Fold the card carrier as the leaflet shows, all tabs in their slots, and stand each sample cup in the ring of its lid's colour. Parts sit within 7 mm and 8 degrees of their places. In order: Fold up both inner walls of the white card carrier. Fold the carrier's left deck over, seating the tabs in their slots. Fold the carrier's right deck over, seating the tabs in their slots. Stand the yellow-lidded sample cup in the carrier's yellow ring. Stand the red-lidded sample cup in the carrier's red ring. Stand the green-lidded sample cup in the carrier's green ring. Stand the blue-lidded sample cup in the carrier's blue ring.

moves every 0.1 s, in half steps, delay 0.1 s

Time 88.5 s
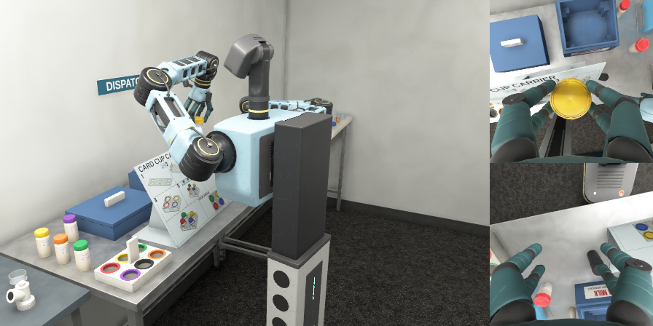C519 R502630649500600500441500419083t519450631i519549631m481550631r481450631e578581646 L454581610477596518559500581040t519527630i519471631m481468631r481530631e435541532

Li501535486m501537486r501464486 B500459509
Li501535486m501537486r501464486 B500455509
Li501535486m501537486r501464486 B500452509
Li501535486m501537486r501464486 B499449510
Li501535486m501537486r501464486 B499447511
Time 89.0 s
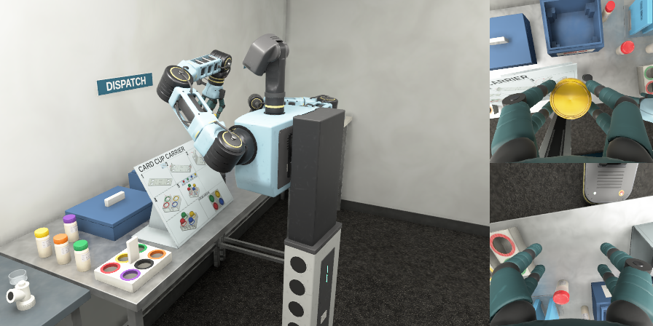C519 R512630667500600500444500417083t519450631i519549631m481550631r481450631e588581667 L465581627476596517556500583040t519527630i519471631m481468631r481530631e449541549

Li501535486m501537486r501464486 B500445511
Li501535485m501537486r501464486 B500443511
Li501535485m501537486r501464486 B500441512
Li501535486m502537486r501464486 B499439513
Li502535486m502537486r502464486 B499438513
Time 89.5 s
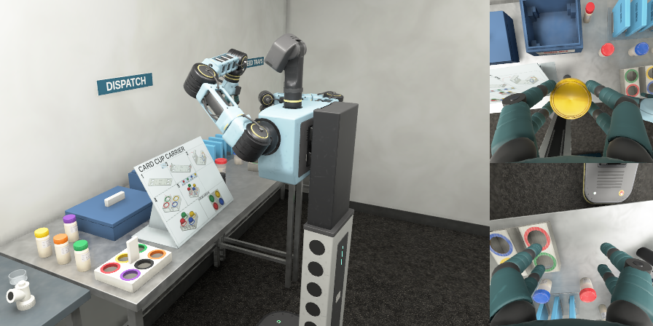C519 R524630692500600500447500415083t519450631i519549631m481550631r481450631e600581694 L479581650475596516553500585040t519527630i519471631m481468631r481530631e466541570

Li502535486m502537486r502464486 B500438512
Li502535486m502537486r502464486 B500437512
Li502535486m502537486r502464486 B500437513
Li502535486m502537486r502464486 B500438513
Li502535486m502537486r502464486 B500438512
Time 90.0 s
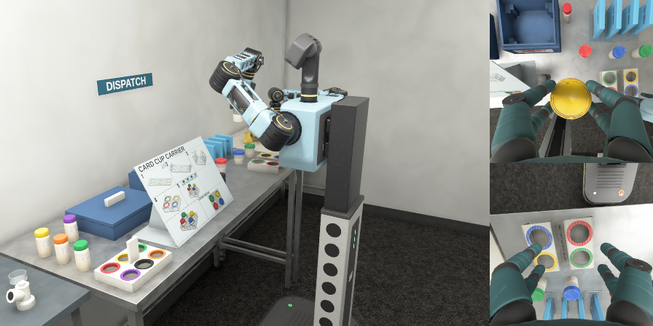C519 R537630720500600500451500413083t519450631i519549631m481550631r481450631e613581726 L494581676475596514549500587040t519527630i519471631m481468631r481530631e484541595

Li502535486m502537486r502464486 B499439512
Li502535486m502537486r502464486 B499440512
Li502535486m502537486r502464486 B500442512
Li502535486m502537486r502464486 B500444512
Li502535486m502537486r502464486 B500446511
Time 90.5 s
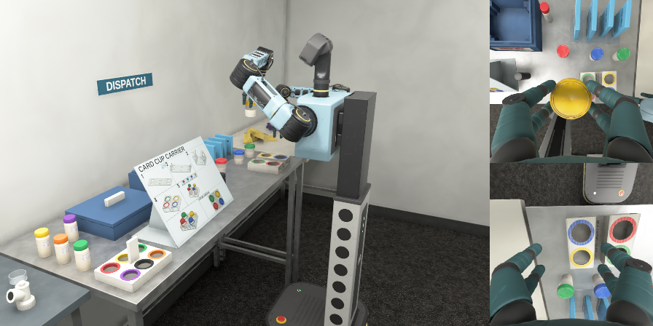C519 R548630747500600500456500410083t519450631i519549631m481550631r481450631e623581757 L507580701474596513544500590040t519527630i519471631m481468631r481530631e501541620

Li502535486m502537486r502464486 B500448510
Li502535486m502537486r502464486 B500451510
Li502535486m502537486r502464486 B499454510
Li502535486m502537486r502464486 B499457509
Li502535486m502537486r502464486 B500460508
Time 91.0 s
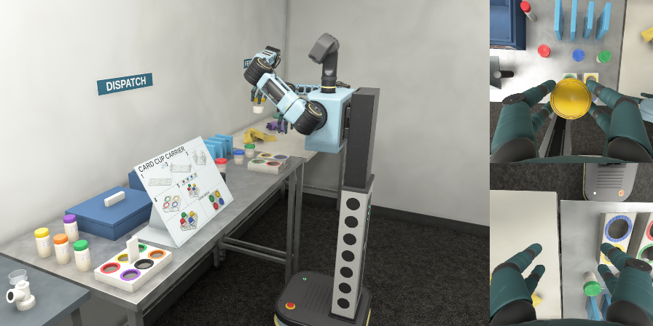C519 R555630771500600500459500409083t519450631i519549631m481550631r481450631e630581784 L516581723473596512541500591040t519527630i519471631m481468631r481530631e514541642

Li502535486m502537486r502464486 B500464507
Li502535486m502537486r502464486 B500468506
Li502535486m502537486r502464486 B499472505
Li502535486m502537486r502464486 B499476505
Li502535486m502537486r502464486 B500480504
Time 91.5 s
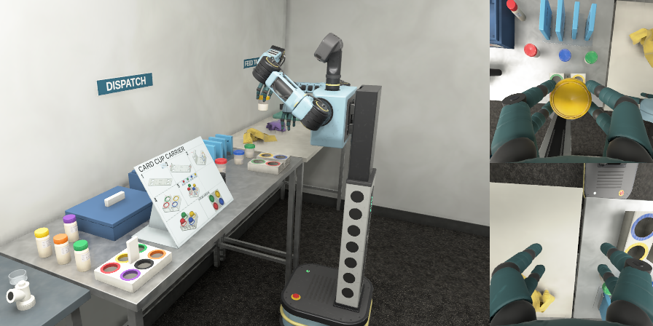C519 R560630787500600500462500408083t519450631i519549631m481550631r481450631e635581802 L522581739473596511538500592040t519527630i519471631m481468631r481530631e522541657

Li502535486m502537486r502464486 B500485503
Li502535486m502537486r502464486 B500489502
Li502535486m502537486r502464486 B500494502
Li502535485m502537486r502464486
Li502535485m502537486r502464486
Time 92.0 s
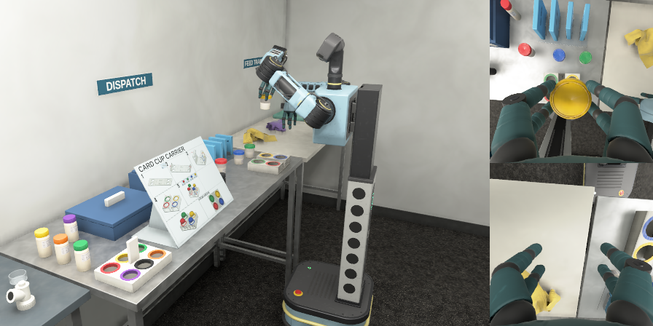C519 R562630794500600500463500407083t519450631i519549631m481550631r481450631e636581809 L525581745473596511537500593040t519527630i519471631m481468631r481530631e525541663

Li502535486m502537486r502464486
Li502535486m502537486r502464486
Li502535485m502537486r502464486
Li502535485m502537486r502464486
Li502535485m502537486r502464486
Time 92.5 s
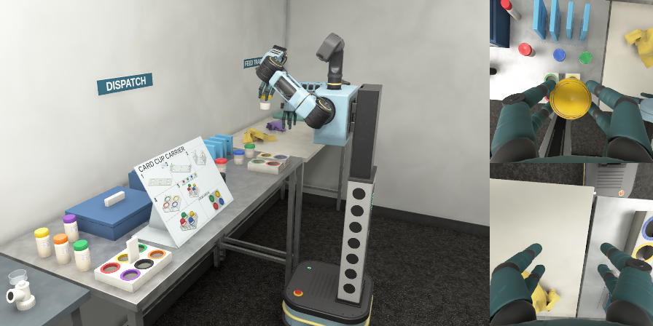C519 R562630793500600500463500407083t519450631i519549631m481550631r481450631e637581809 L525581744473596511537500593040t519527630i519471631m481468631r481530631e526541664

Li502535486m502537486r502464486
Li502535486m502537486r502464486
Li502535485m502537486r502464486
Li502535485m502537486r502464486
Li502535485m502537486r502464486
L501504497i502535485m502537486r502464486
L503518497i502535485m502537486r502464486
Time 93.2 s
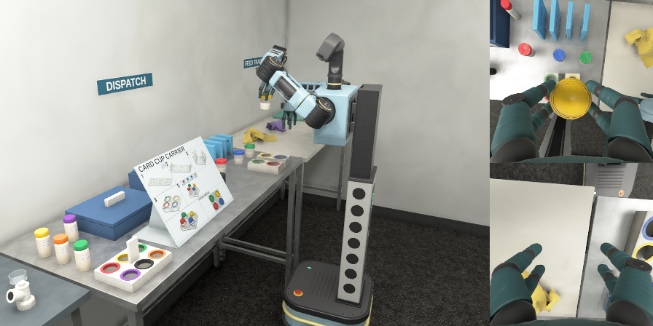C519 R562630794500600500463500407083t519450631i519549631m481550631r481450631e636581809 L525581744473596511537500593040t519527630i519471631m481468631r481530631e526541663

L503538497i502535485m502537486r502464486
L504564499i502535486m502537486r502464486
L504586500500502500500i502535486m502537486r502464486
L506606500i502535485m502537485r502464486
L506614500500502500500i502535485m502537485r502464486
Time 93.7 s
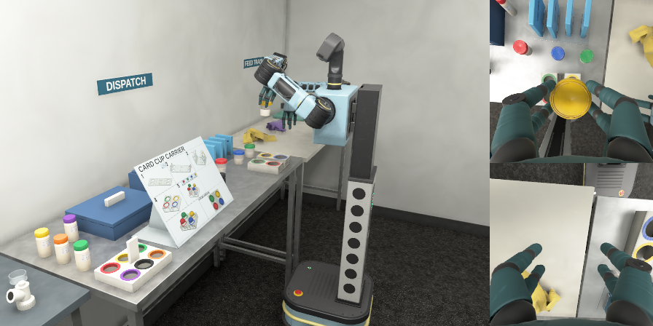C519 R562630794500600500463500407083t519450631i519549631m481550631r481450631e636581809 L525591745473596511537500593040t519527630i519471631m481468631r481530631e523544664

L508620499500502500500i502535485m502537486r502464486
L507620502i502535485m502537486r502464486
L507620502500502500500i502535485m502537486r502464486
L507618502i502535485m502537486r502464486
L506610500502502499500i502535485m502537486r502464486
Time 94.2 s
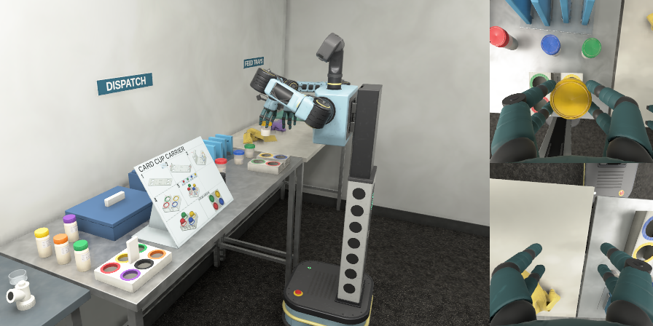C519 R562630794500600500463500407083t519450631i519549631m481550631r481450631e637581809 L526619746473596511539500592040t519528630i519471631m481468631r481530631e519554667

L506596500i502535485m502537486r502464486
L506570498502502499500i502535486m502537486r502464486
L506546498500502500500i502535486m502537486r502464486
L503524497i502535485m502537486r502464486
L501510497i502535485m502537486r502464486
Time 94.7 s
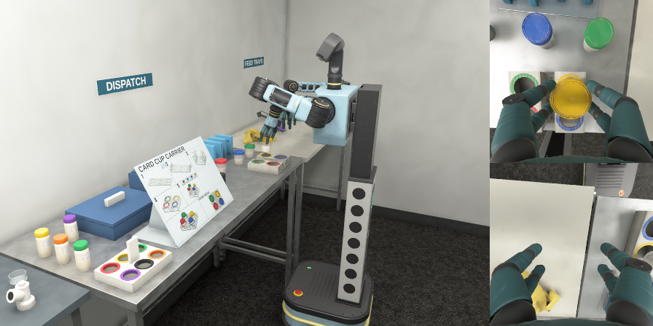C519 R562630794500600500463500407083t519450631i519549631m481550631r481450631e637581809 L527639746473596512540500592040t519528630i519471631m481468631r481530631e518562671

Li502535486m502537486r502464486
Li502535486m502537486r502464486
L501498497i502535486m502537486r502464486
Li502535486m502537486r502464486
Li502535486m502537486r502464486
L501502497i502535486m502537486r502464486
L500510496i502535486m502537486r502464486
L502522495i502535486m502537486r502464486
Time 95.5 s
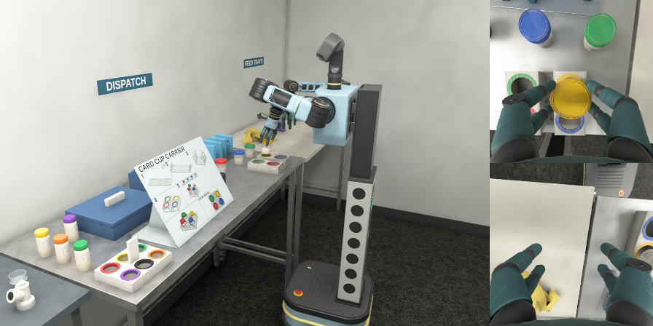C519 R562630794500600500463500407083t519450631i519549631m481550631r481450631e636581809 L527641746473596512540500592040t519528630i519471631m481468631r481530631e518563671

L502532495i502535486m502537486r502464486e504510509
L503538497i502535486m502537486r502464486
L501538497i502535486m502537486r502464486
L501534497i502535486m502537486r502464486
L501526497i502535486m502537486r502464486
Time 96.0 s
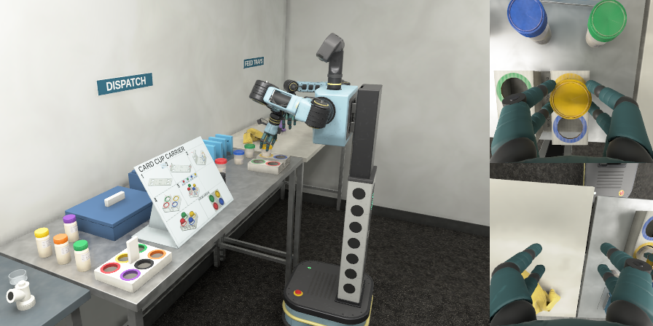C519 R562630794500600500463500407083t519450631i519549631m481550631r481450631e636581809 L527649746473596511540500592040t519528630i519471631m481468631r481530631e518566673

L501520497i502535486m502537486r502464486
L501516497i502535486m502537486r502464486
L501512497i502535486m502537486r502464486
L501508497i502535486m502537486r502464486
Li502535486m502537486r502464486
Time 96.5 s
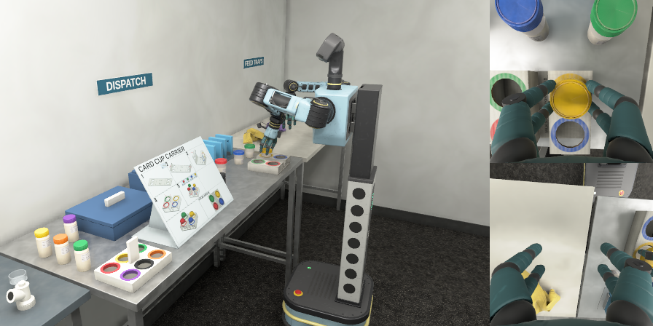C519 R562630794500600500463500407083t519450631i519549631m481550631r481450631e636581809 L527653746473596511540500592040t519528630i519471631m481468631r481530631e518568674

Li502535486m502537486r502464486
Li502535486m502537486r502464486
Li502535486m503537486r503464486
Li503535486m503537486r503464486
Li503535486m503537486r503464486
Lt499486497i502524493m502525493r502475493
L501500497t500497499i500506499m500506499r500494499
Lt500501500i500498500m500498500r500502500
Lt500503500i500497500m500497500r500503500
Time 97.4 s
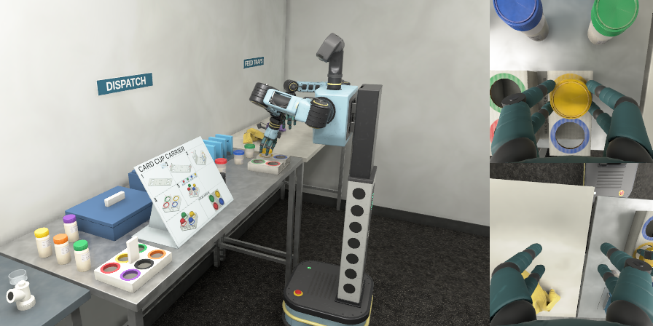C519 R562630794500600500463500407083t519450631i519549631m481550631r481450631e636581809 L527654746473596512540500592043t519529631i519470631m481467631r481532631e518569674

L503494497t500507500i500494500m500494500r500506500
L503480497t500521500i500481500m500481500r500520500
R498500494 L498462494t500521500i500480500r500518500
R486502491 L489442489t500513500i500487500m500489500r500512500
R471504486 L472436477499500498500m500497500
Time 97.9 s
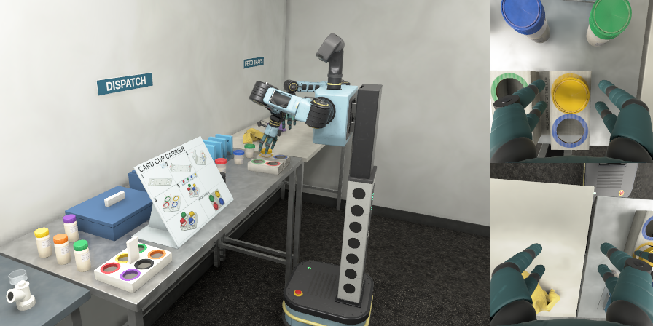C519 R562630793500600500463500407083t519450631i519549631m481550631r481450631e636581809 L527649746473596512540500592081t519549631i519452632m481450631r481549631e518567673

R449508479 L441450459497500493500
R431512471 L415474441495500487500
R413516463500502500500 L398492430494500485500
R402520458 L396498426492500486500
R398520458501502502500 L396500426492500486500
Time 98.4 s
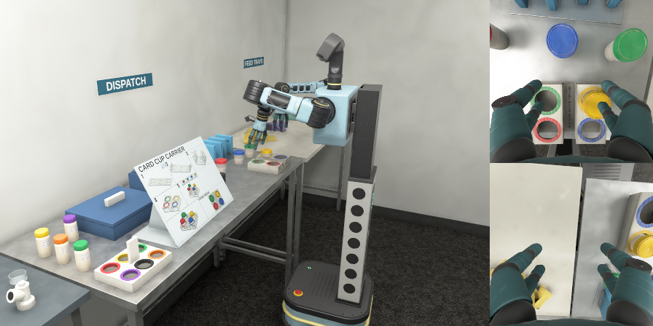C519 R547633788501600500462500407083t519450631i519549631m481550631r481450631e622579812 L511642735481598509540499591084t519551631i519450631m481449631r481550631e511564660

R397520456 L399498428493500488500
R397520456501502502500e387496480 L399498428493500488500
R397520456501502502500e388498471 L399498428493498488500
R395520457e393496462 L397500428493498488500
R401520459e400504457 L400500431495500487500e493520471
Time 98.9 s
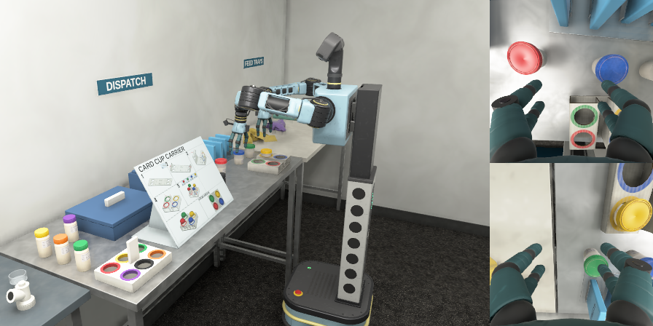C519 R523638779501600500461500408083t519450631i519549631m481550631r481450631e596578809 L488642719492600504540500592084t519551631i519450631m481450631r481550631e506567645

R408516463501502504500 L408498435495500487500
R426516469 L425500445495500491500
R453520479 L451508463496500495500
R477518490 L475512480
R492512497 L490510491
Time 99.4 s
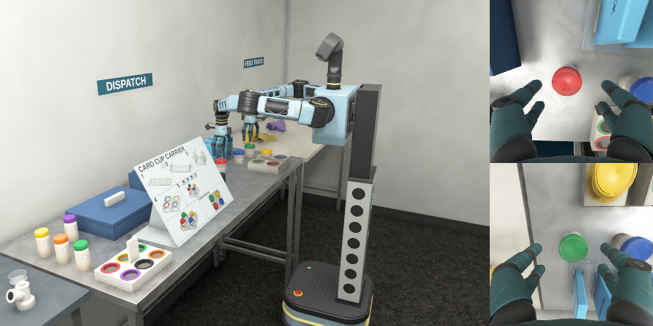C519 R506642772501600500460500408083t519450631i519549631m481550631r481450631e578580800 L470643707500600500540500592084t519551631i519450631m481450631r481550631e505571640

R500506500 L499506496
R500502500
L501500497500500500500
hold
hold
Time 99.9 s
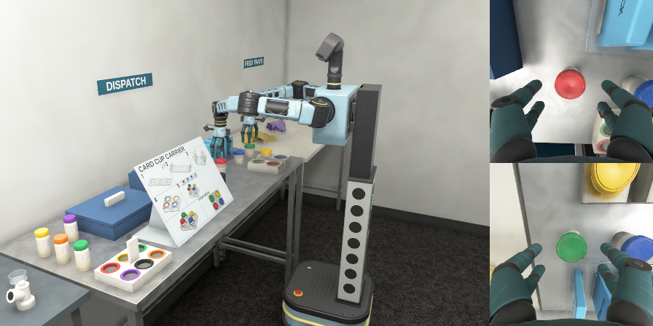C519 R505644772500600500460500408083t519450631i519549631m481550631r481450631e576581799 L469644706500600500540500592084t519551631i519450631m481450631r481550631e504572640

hold
hold
hold
L503498501
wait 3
R502510499t500503500i500497500m500497500r500503500 L501510497t500497500i500501500m500502500r500498500
R502524499t500506500i500495500m500495500r500506500 L499524498t500494500i500504500m500504500r500496500
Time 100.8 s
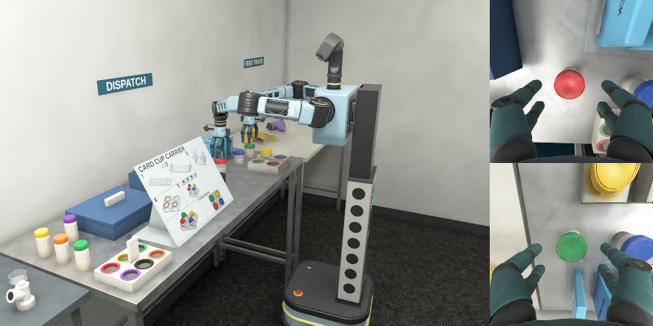C519 R505644772500600500460500408083t519450631i519549631m481550631r481450631e577581799 L469644707500600500540500592084t519551631i519450631m481450631r481550631e504572640

R501536497i500495500m500495500 L499536498m500504500r500496500
R499540498i500495500m500495500r500505500 L499540498t500496500i500504500m500504500r500495500
R501536497t500507500i500489500m500489500r500511500 L499536498i500501500m500501500r500499500
R502526499t500500501i500499500m500499500r500501500 L501528497t500495500i500507500m500507500r500493500
R504516499t500499500 L503516497t500499500i500502500m500502500r500498500
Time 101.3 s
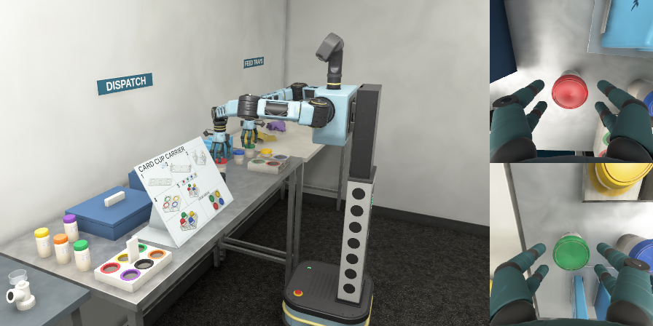C519 R505651772500600500460500408069t519457631i519542631m481543631r481457631e576584799 L468651707500600500540500592074t519544631i519454631m481454631r481546631e504576641

R502508499 L504508499t500496500i500506500m500506500r500494500
Lt500502500i500499500m500499500r500501500
R502500499
hold
hold
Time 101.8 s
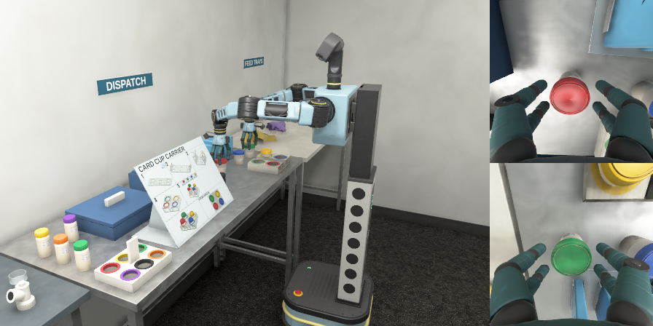C519 R505654772500600500460500408071t519456631i519543631m481543631r481457631e576585798 L469654707500600500540500592068t519542631i519458631m481457631r481542631e504577641

hold
Lt500494500i500505500m500505500r500494500
Lt500488500i500511500m500511500r500488500
Lt500488500i500511500m500511500
Lt500488500i500511500m500512500r500488500
Lt500495500i500506500m500510500r500495500
Lt500495500i500505500m500500499r500500499
